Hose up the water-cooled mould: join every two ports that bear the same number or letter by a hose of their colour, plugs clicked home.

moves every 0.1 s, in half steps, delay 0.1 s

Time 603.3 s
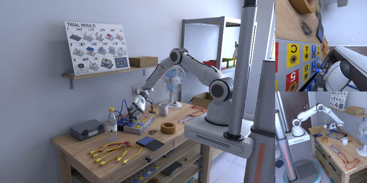C515 R483645600430570485521500402010t525545654i525589656m508563611r486557595l470555584e565528580

Rm500501497
Rm500501497
Rm500500497
Rm500498498
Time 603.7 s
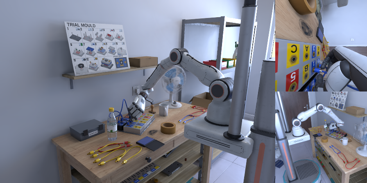C515 R483645600430570485521500402011t525545654i525589656m509564607r486557594l470555584e565528580

R501498497t500502500i500498500
Rt500505500i501495500
R498498496
Ri500495500
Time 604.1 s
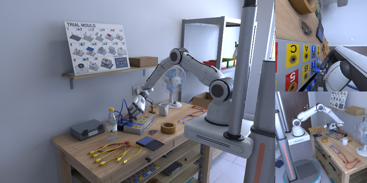C515 R483645600430570485521500402005t525548654i526585657m509562605r486557594l470555584e565528580

Rt500502500i500495500
Rt499502500i500495500
Rt499503500i500498500
Rt500504500i500500499
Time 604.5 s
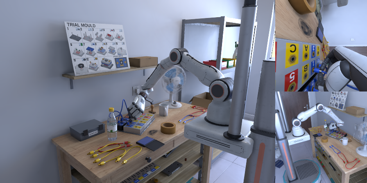C515 R483645600430570485521500402000t524551654i526581657m509562605r486557594l470555584e565528580

Rt500504500
Rt500499500i500499500
Rt501507496i502491496m500500498r500500497l500500499
R502502499t502513493i503485492m500499495r500500496l501501496
Rt502514493i503486492r500500496
R502502499t503516492i503483491m500500495r500500496l501501496
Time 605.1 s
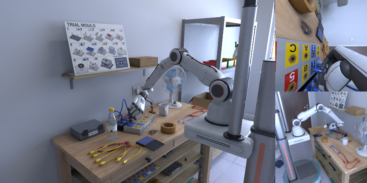C515 R482645600430570485521500402000t524554654i526580656m509562602r486557591l470556581e565528580

Rt503519490i503481489m500500495r500500496l501501497
Rt504522488i504478487m500500496r500501496l501501497
R504504500t504525485i504475484m500500496r500501496l500501497
R504504500t505528483i505473482m500500496r500501496l500501497
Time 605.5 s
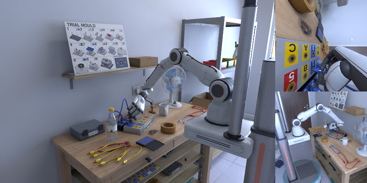C515 R482645600430570485521500402000t524555654i526579656m509561596r486558586l470557577e565528580

Rt505529482i506472481m500500496r500501496l500501497
Rm500501496r500501496l500501497
hold
Rm500502498r499502498
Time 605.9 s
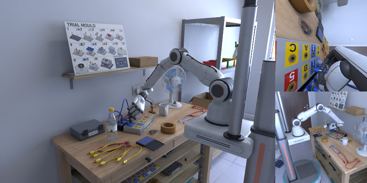C515 R482645600430570485521500402000t524555654i526578656m509562591r486559581l469559573e565528580

hold
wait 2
R504504500
R508510502
R509516504
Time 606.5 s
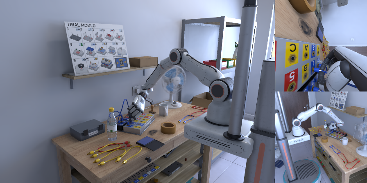C515 R482645600430570485521500402000t524555654i526579656m509564589r486560580l469559573e565528580

R510524506
R510526506
hold
hold
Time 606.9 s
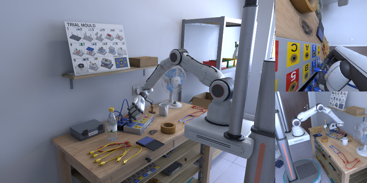C515 R482645600430570485521500402000t523556653i526579656m509564589r486560580l469559573e564529580

R508518502
R504510500
R504504500
R504498498
R504494500
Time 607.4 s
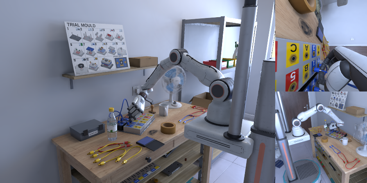C515 R482645600431570485521499402000t524556654i526579656m509564589r486560580l469559573e565529580

R504492500
hold
hold
Rr500501499
Rt503517490i503483489m500499503r500500502l501499502
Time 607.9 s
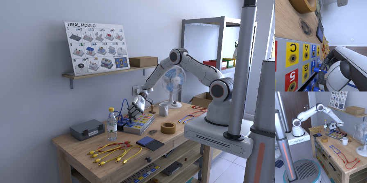C515 R482645600430570485521500402000t524556654i526578656m509564589r486560580l469559573e565528580

Rt500495500i499505499m500499508r500498509l502496504
Rt499477503i497522502m500498514r500498507l501497510
Rt498474503i495525502m500498511r500498510
Ri496519502m500500507r500499508l500500506
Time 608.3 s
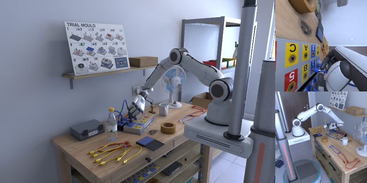C515 R483644600430570485521500402013t524542656i525592657m509561601r486558588l470555580e565528580

Rt499494500i498505500m500501504r500499504
Rr500500501
Rt500501500
hold
hold
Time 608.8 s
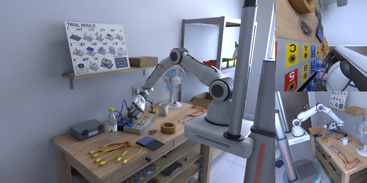C515 R483644600430570485521500402030t523531657i523603658m509562606r486557594l470555584e565528580

Rm499500501
R502498499
R504492500
R510484501
R513474502
R515468503m501500499
R520460503
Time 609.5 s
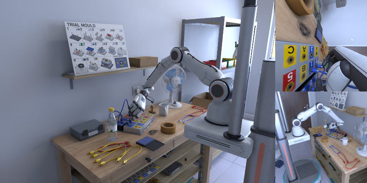C515 R484641601430570485521500402030t523531657i523603658m508562607r486557594l470555584e566525579

R525450504
R533432507
R538420507
R538412507
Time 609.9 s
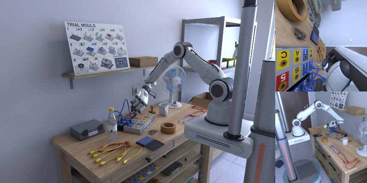C515 R489630602430570485521500402030t523531657i523603658m509562606r486557594l470555584e571517577

R538410507
R539408508
R538410507
R533416507
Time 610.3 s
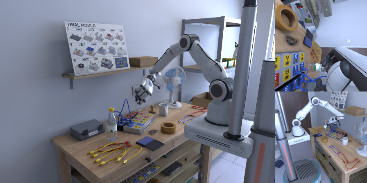C515 R498611603430570486521500402030t523531657i523603658m509562606r486557594l470555584e579506571

R528428505
R517456502
hold
hold
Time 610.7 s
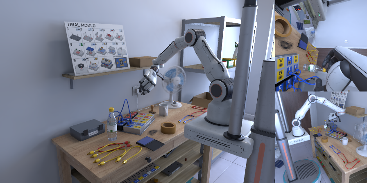C515 R504596605430570485521500402030t523531657i523603658m509562606r486557594l470555584e584499567

hold
hold
R516510512495512491500t501505498i501494499
R527524524491524484500t502511498i502488499
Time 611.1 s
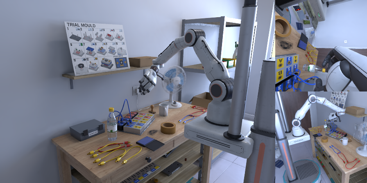C515 R504596605431571485520499402030t523531657i523602658m509562606r486557594l470555584e585500567

R532528528489528481500t500503499i500497499m500500499
R532526528489530481500t501512496i502489495m500500496r500500497l500501498
R533524527491530480500t500502500i500497500m499500500r500500501l500500501
R534526525491530480500m500500501r500500501
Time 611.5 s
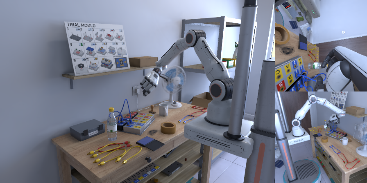C515 R510602611438578492501491400017t523539654i524594655m509562604r486557593l470556584e586501570

R534524525490530482500t500497501i499502502
R536524524490530482500t501509496i502489495m500500498r500500498l501500498
R536524524490530482500t500501500i500499500m500500501r499500500l501500500
R535524522489530483500t500499501r500500501
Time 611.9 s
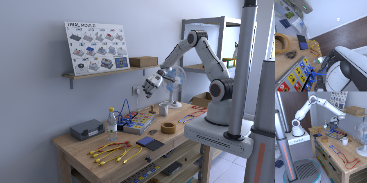C515 R519610618451587499473484405006t524546653i525586654m509562603r486557593l470555584e590501572

R537524521488530482500r500500501
R537524518488530482500
R539524517489530483500i500501500
R537522518489530483500
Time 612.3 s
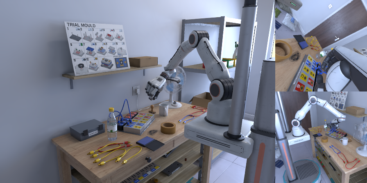C515 R526615622462592500453480414012t524542655i525590657m509562605r486557594l470555585e593502574

R537522518489530483500
R538524515490530485500
R540524515489530483500
R539520513489530483500
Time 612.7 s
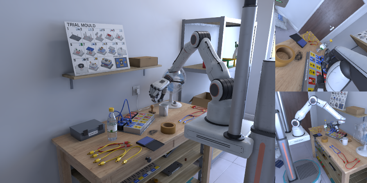C515 R535621626473596498432480430013t524542655i525591657m509562606r486557594l470555585e596502576

R539520513488530486500
R541522512488530486500
R541522512488532486500
R540522510488532486500
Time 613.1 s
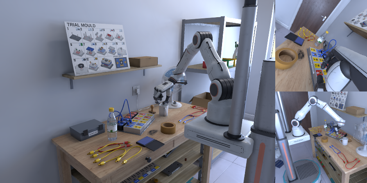C515 R544626629483598493416482449013t524542655i525591657m509562606r486557594l470555585e599503577

R540522510488530486500
R539522508488530486500
R541520507488532486500
R541520507488532486500
